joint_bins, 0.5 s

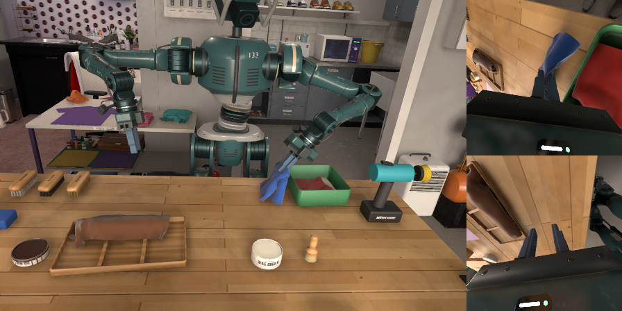R joints 102 79 -107 118 92 -71 -52, 407 -322 172, 17 18 -97, -99 0 -17, 30. L joints 51 67 -70 120 92 -53 48, 380 167 102, 8 -59 -80, -7 80 -59, 3. Torso joints 497. Base. Camera 1352 -60 604, -90 5 -43, 3 100 6

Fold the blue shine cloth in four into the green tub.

128 128 128 128 128 128 128 70 123 150 135 126 152 127 99 0 128 128 128 128
